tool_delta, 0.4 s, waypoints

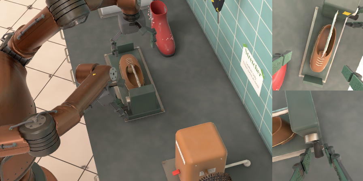R -145 1420 1101, 36 93 10, 26 0 -96, 39. L -85 1288 1298, 0 100 0, -96 0 -27, 138. Camera 1478, -5 76 64, 100 6 0

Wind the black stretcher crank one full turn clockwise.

R499502495500500500505 L501499500499500500500
